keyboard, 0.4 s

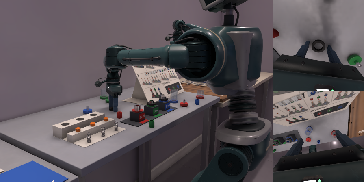R 237 189 1579, 0 100 0, 61 0 79, 110. L -117 393 1349, 0 100 0, -39 0 92, 60. Base. Camera 406, 0 22 98, 100 0 0

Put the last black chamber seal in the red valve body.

L> x43
